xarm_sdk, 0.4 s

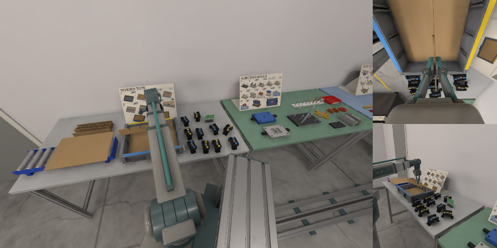R 362 -469 157, -6 -3 -100, 50 -86 0, 2. Base. Camera -19 93 799, 23 -67 -70, -95 -32 0
arm.set_servo_cartesian([362.5, -469.1, 156.6, -179.8, 3.6, 30.3])
arm.set_gripper_position(15)
base.move(0.0, 0.0, 0.0)

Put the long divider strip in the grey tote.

arm.set_servo_cartesian([336.6, -469.7, 151.1, -179.7, 4.1, 30.3])
arm.set_gripper_position(0)
